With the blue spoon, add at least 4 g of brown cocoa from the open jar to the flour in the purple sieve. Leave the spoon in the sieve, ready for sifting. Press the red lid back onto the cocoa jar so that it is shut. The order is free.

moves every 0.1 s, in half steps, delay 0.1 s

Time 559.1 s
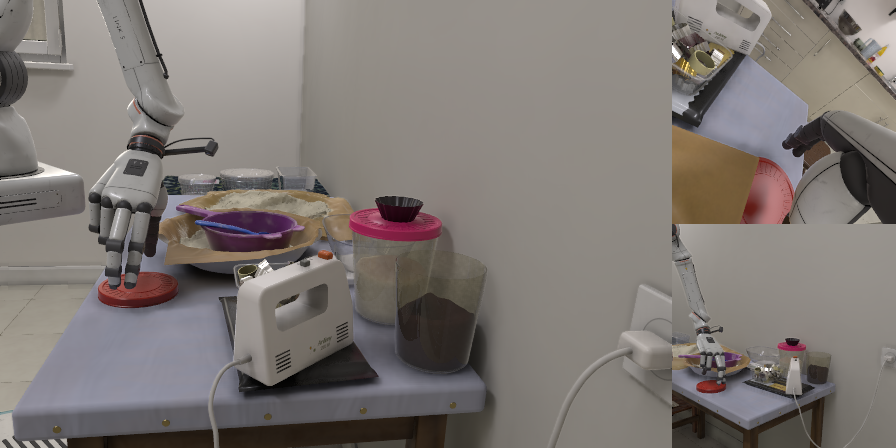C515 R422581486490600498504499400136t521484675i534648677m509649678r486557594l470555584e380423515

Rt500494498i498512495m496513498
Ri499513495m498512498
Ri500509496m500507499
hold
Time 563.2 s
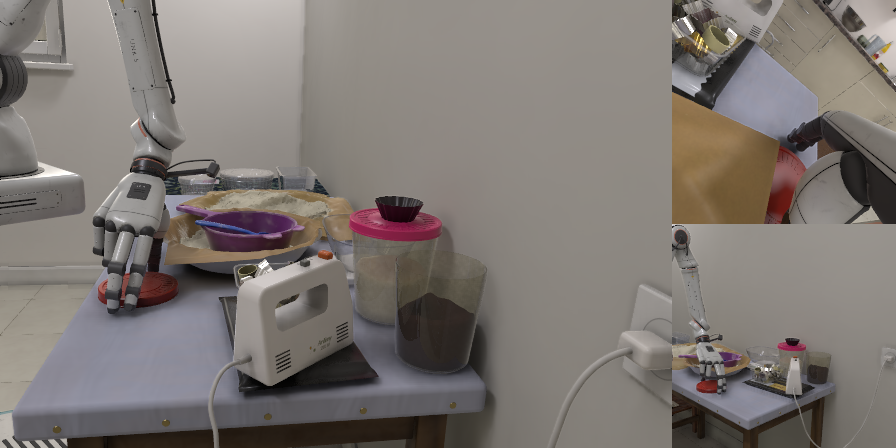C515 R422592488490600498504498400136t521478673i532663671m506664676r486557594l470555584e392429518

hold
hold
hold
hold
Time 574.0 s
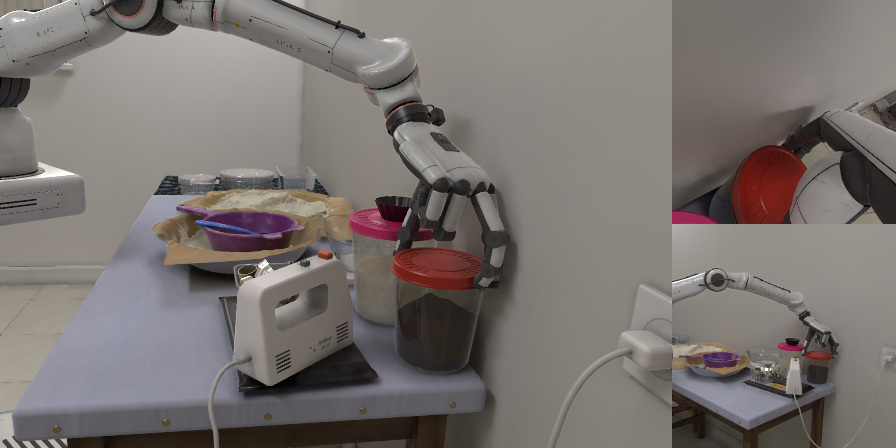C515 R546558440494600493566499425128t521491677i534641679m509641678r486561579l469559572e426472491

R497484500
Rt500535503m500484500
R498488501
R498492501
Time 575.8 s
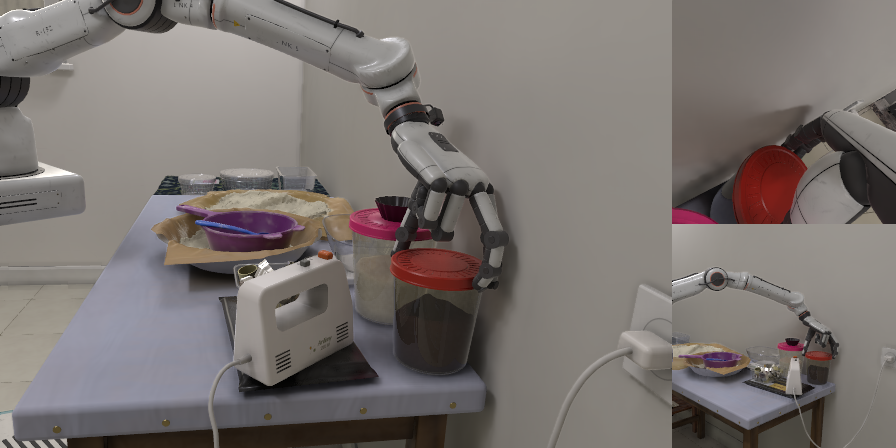C515 R546559440494600492566498425130t519490677i534642678m508642678r486561579l469559572e426471491

Rt500499500i500500501m500501500
Rt500499500i500499501m500502500
Rt501499500i500501500m500502501
Rt501498499i500502499m500504500
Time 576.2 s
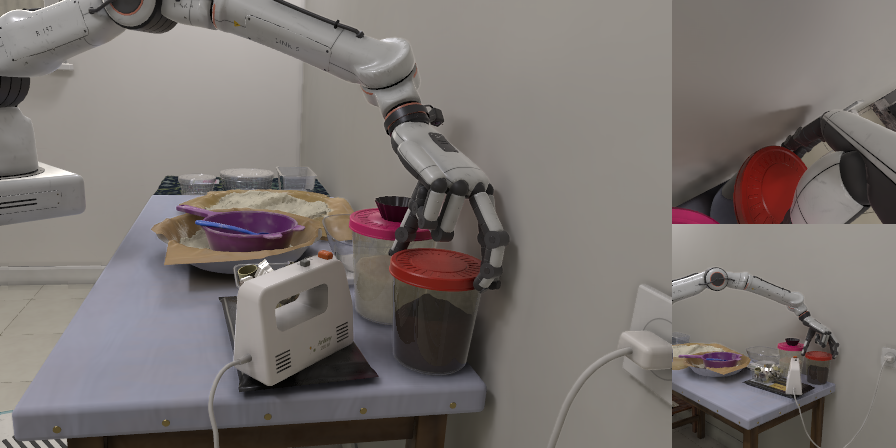C515 R546559440494600492566498425135t518488676i534644678m508644678r486561579l469559572e426471491

Rm500502500
Ri500502499
hold
Rt501501501i500504499
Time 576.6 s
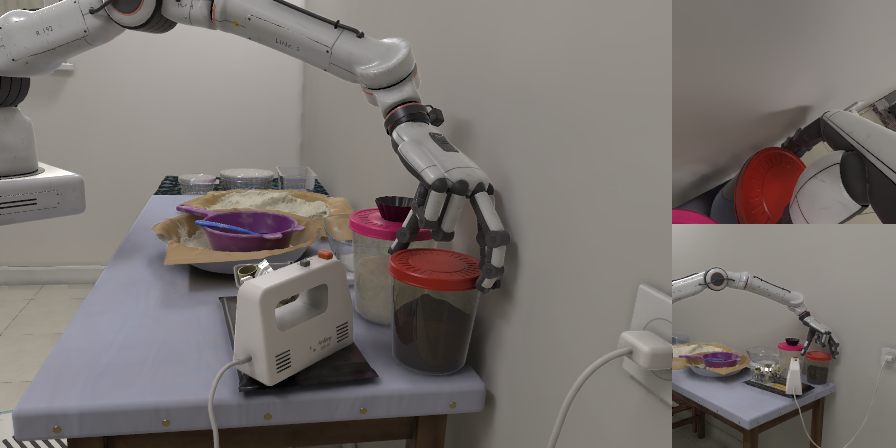C515 R546559440494600492566498425136t518485675i533644679m508647678r486561579l469559572e426471491

hold
Rt501502501i501505499
Ri500501499r501500500l499500500
Ri500499500
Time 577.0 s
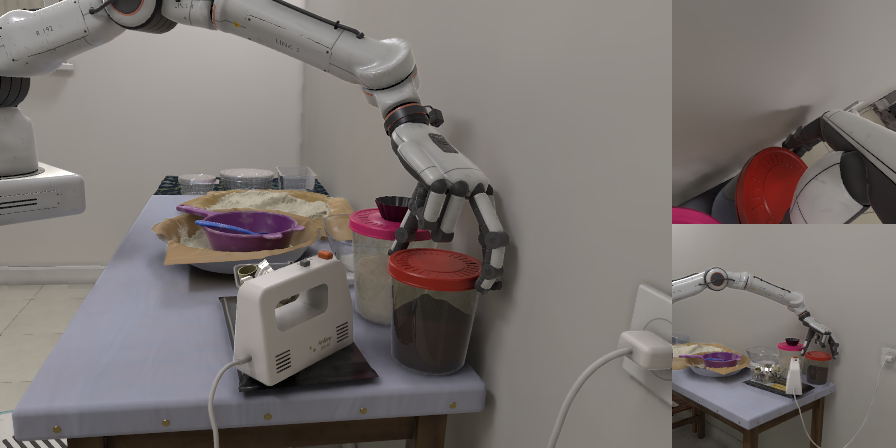C515 R546559440494600492566498425136t519486676i534647677m508647678r486561579l469559572e426471491

hold
Rr499500500l501500500
hold
hold
hold
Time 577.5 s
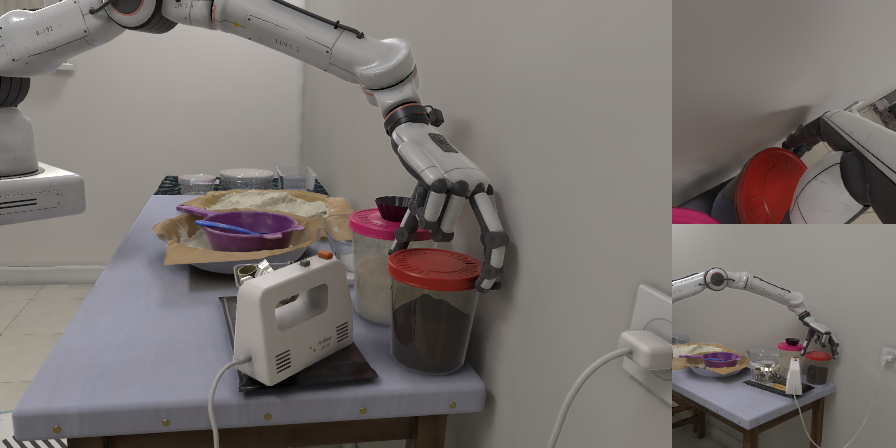C515 R546559440494600492566498425136t519486676i533646678m508647678r486561580l468559572e426471491

Rt500501500
hold
hold
hold
hold
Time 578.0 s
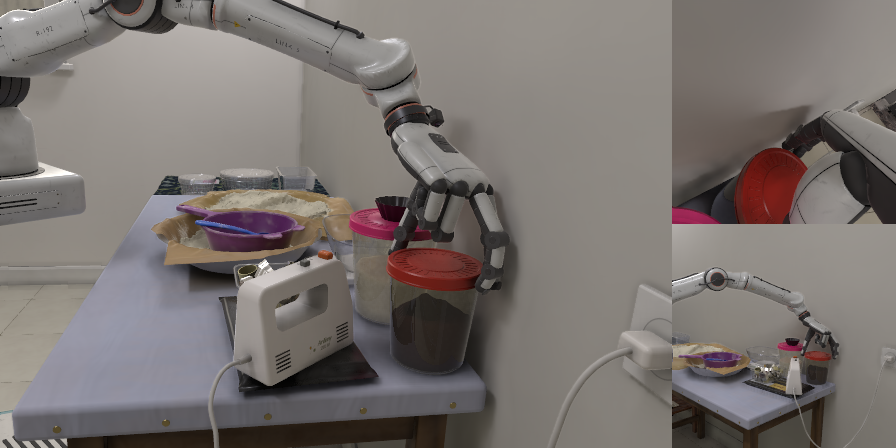C515 R546559440494600492566498425136t519486675i533646678m508647678r486561580l468559572e426471491

hold
Rt499502501
hold
hold
hold
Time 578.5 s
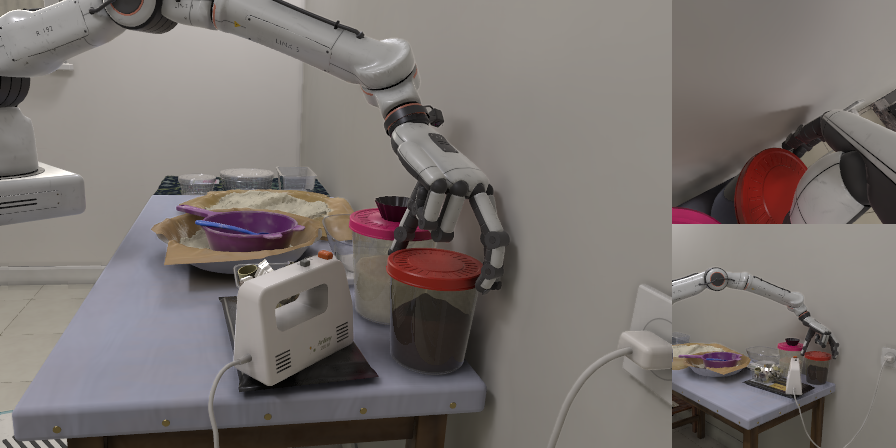C515 R546559440494600492566498425136t519486675i533646678m508647678r486561580l468559572e426471491

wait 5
Rt500503500
hold
hold
hold
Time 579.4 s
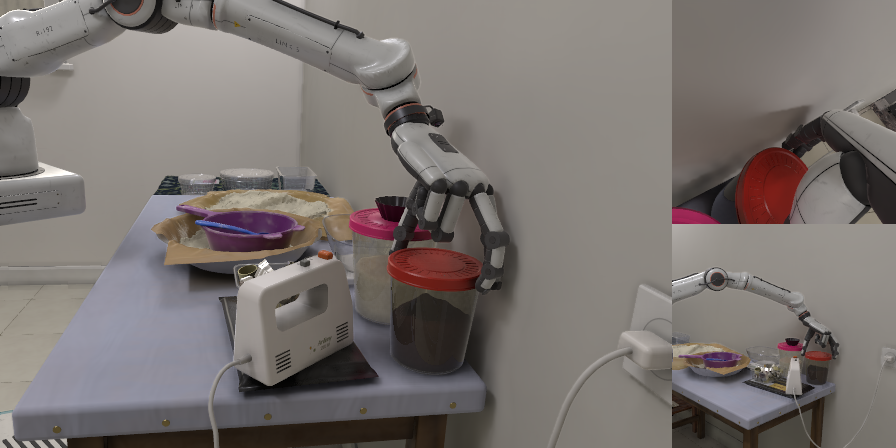C515 R546559440494600492566498425136t519488675i533646678m508647678r486561580l468559572e426471491

hold
Rt500501500
Rt500502500
Rt500504501
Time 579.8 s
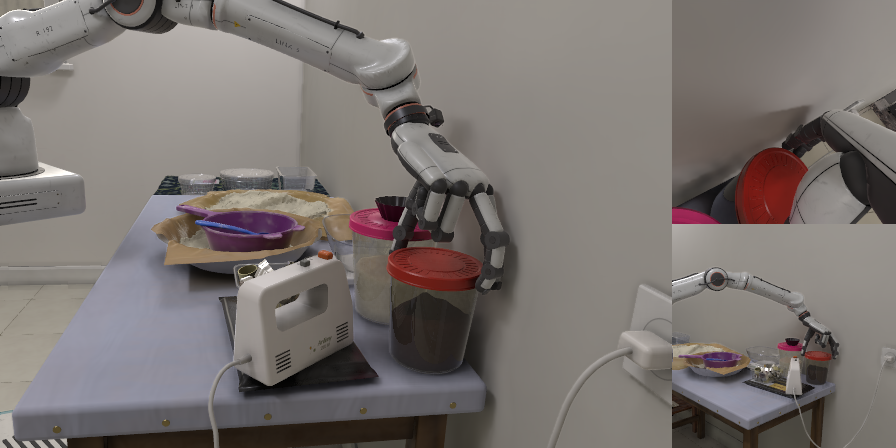C515 R546559440494600492566498425136t519487675i533646678m508647678r486561580l468559572e426471491

hold
hold
hold
hold
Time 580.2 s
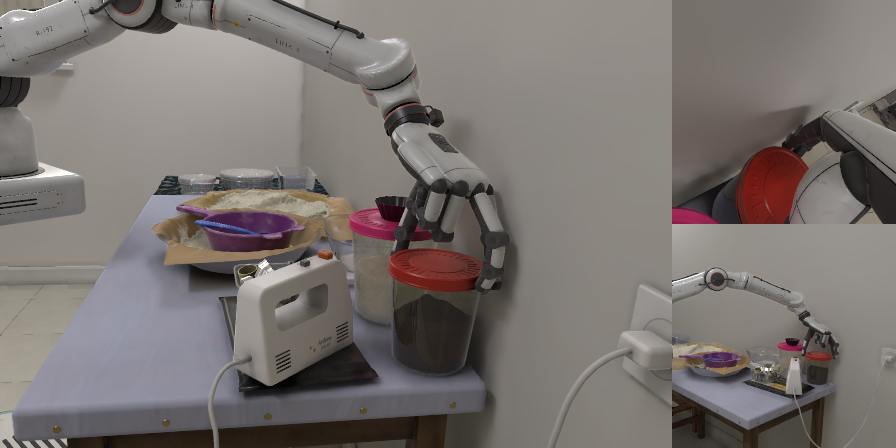C515 R546559440494600492566498425135t519490676i533646678m508647678r486561580l468559572e426471491

hold
hold
hold
hold
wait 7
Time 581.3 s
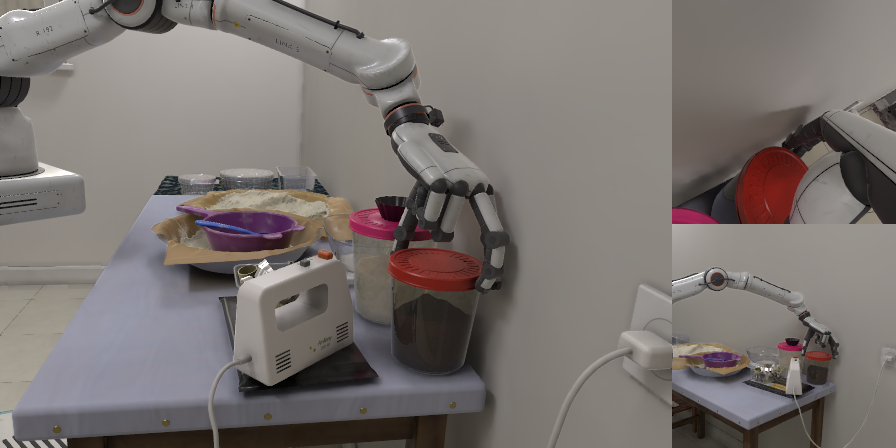C515 R546559440494600492566498425135t519490676i533646678m508647678r486561580l468559572e426471491

R497496503
hold
hold
hold
hold
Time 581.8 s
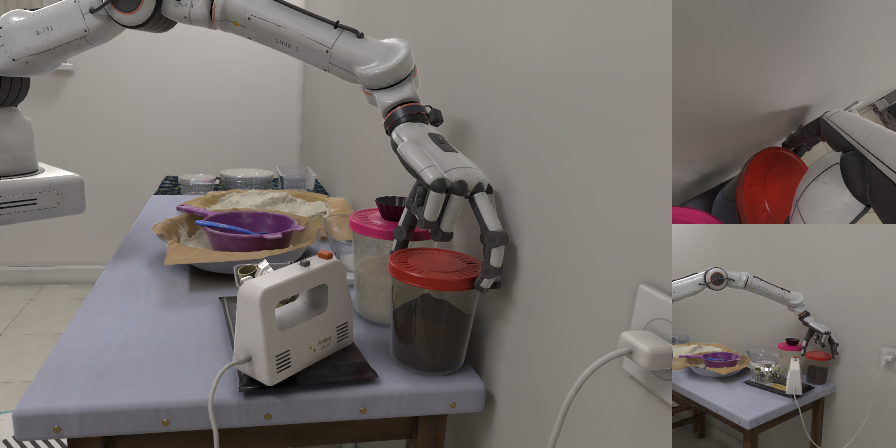C515 R546559440494599492566498425135t519490676i533646678m508647678r486561580l468559572e426471491

hold
hold
Rt500501500
hold
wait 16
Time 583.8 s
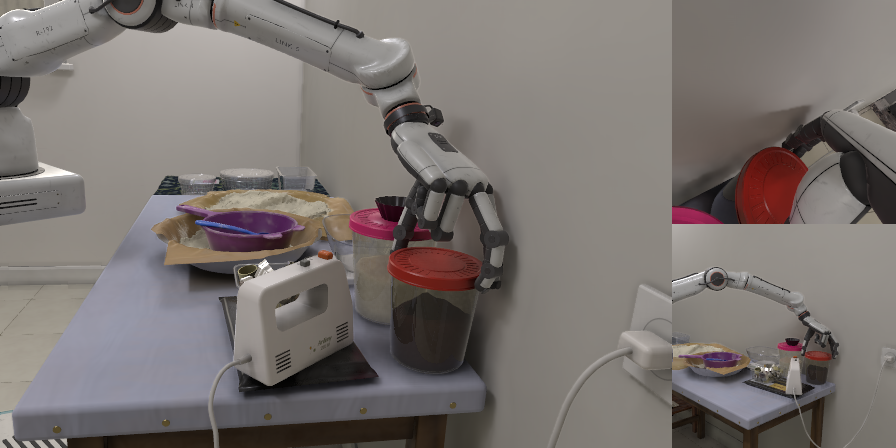C515 R546559440494600492566498425136t519489675i533646678m508647678r486561580l468559572e426471491

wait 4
Rr501500500
hold
hold
Rt500502500r499500500
hold
hold
R496492498t499501500
R496488498t499501500
R496480498
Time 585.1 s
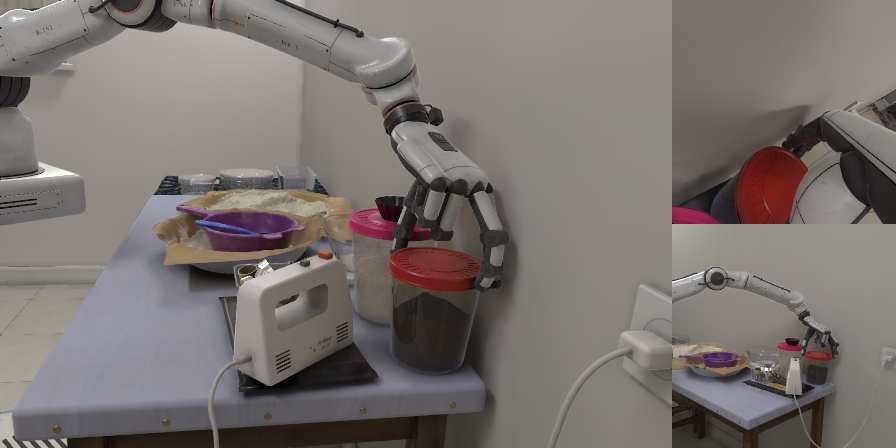C515 R545558440494599492566498425135t519490675i533646678m508647678r486561580l468559572e426471491

R495476497t499501500
R493472495
R493476495
R496484498t500499500m500501500r500499501l501499501
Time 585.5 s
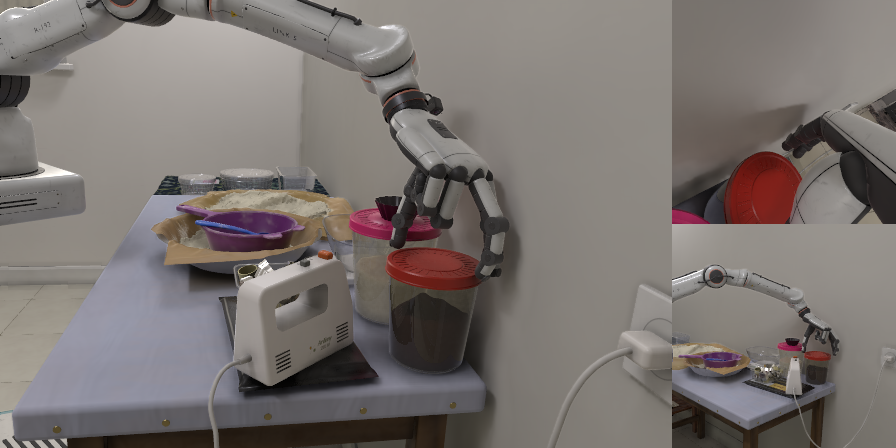C515 R545554439494600492566498425134t518491675i533646678m508647678r486561580l468559572e425469491

Rt502495501i500501500m501502500r500499502l501498505
Rt503494500i500502500r500497509l502496506
Rr500498506l501498507
Ri500501500
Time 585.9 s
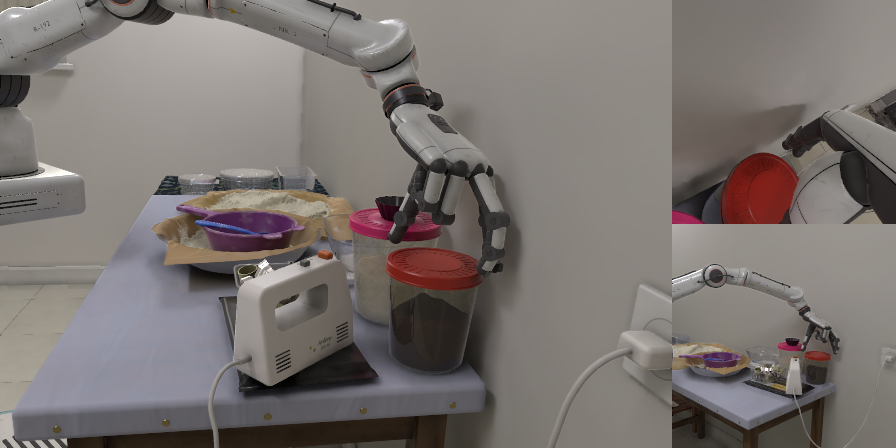C515 R545552439494600492566498425136t520485675i534648677m509649678r486558586l470556577e424468490

R497496500r499500503l500500503
R494488500l500500503
R493478498r500500503
R487462498r500500503l501500503
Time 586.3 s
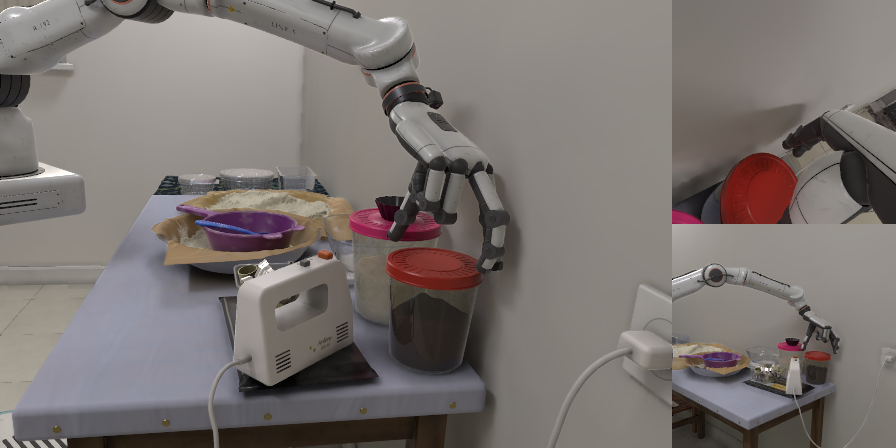C515 R544551439494600492566498425136t521485675i534648677m509649678r486558590l469555582e424467490

R480450496r500500503
R472440498r500499502
R462438502r500499502
R454440503r500499501
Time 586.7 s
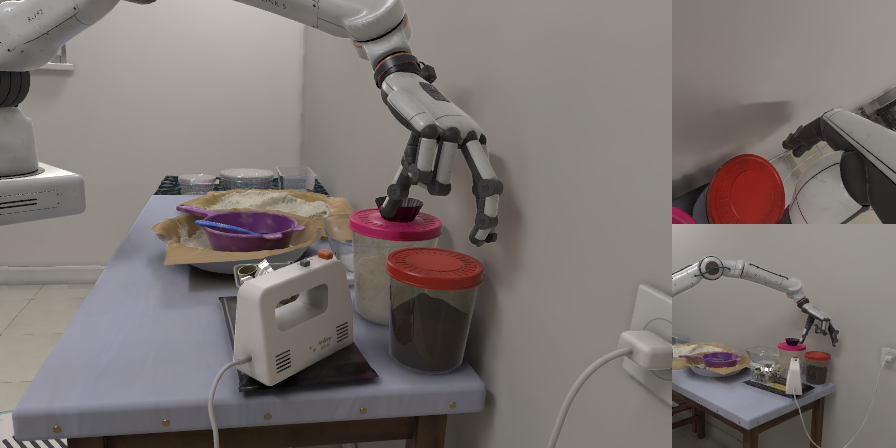C515 R540541438494600492566498425136t521485675i534649677m509649678r486558593l470555585e420460491

R453444504
R463460503
R476474503
R487488501
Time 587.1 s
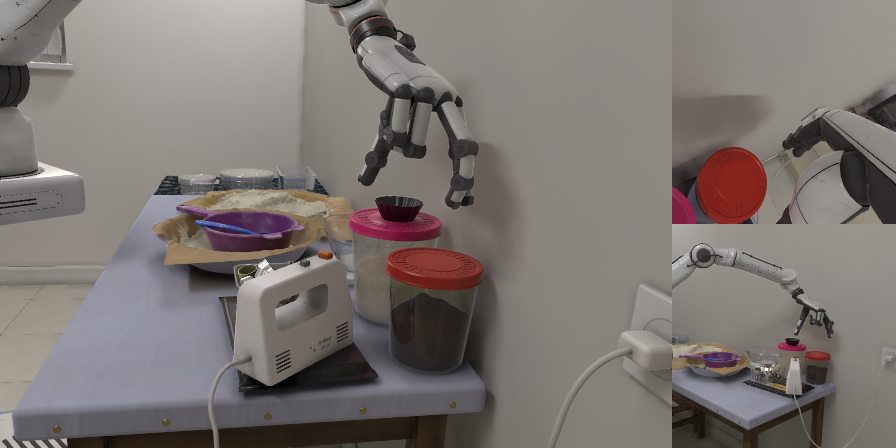C515 R532530439495600492566498425136t521485675i534649677m509649678r486557594l470555585e412448493

hold
hold
hold
hold
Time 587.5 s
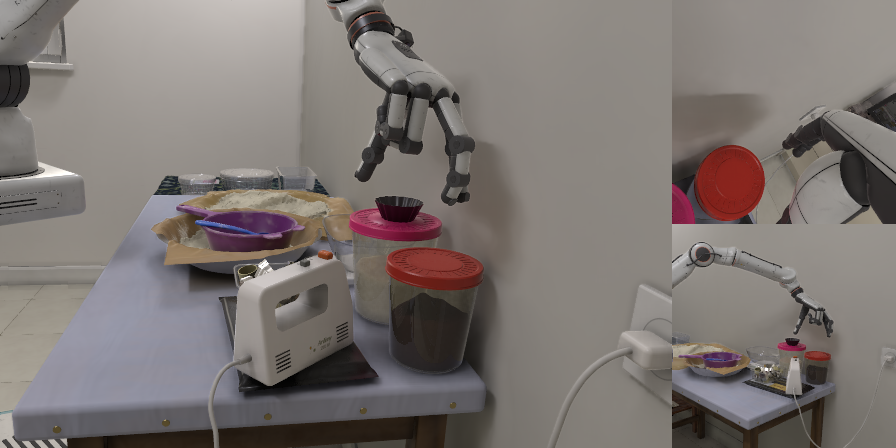C515 R531530439494600492566498425136t521485675i534649677m509649678r486557594l470555585e411447493

hold
hold
hold
hold
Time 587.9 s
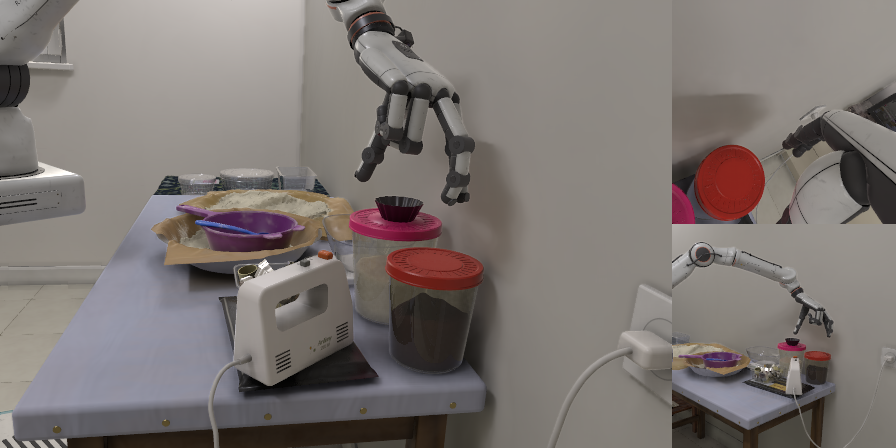C515 R531530439494600492566498425136t521485675i534649677m509649678r486557594l470555585e411447493

hold
hold
hold
hold
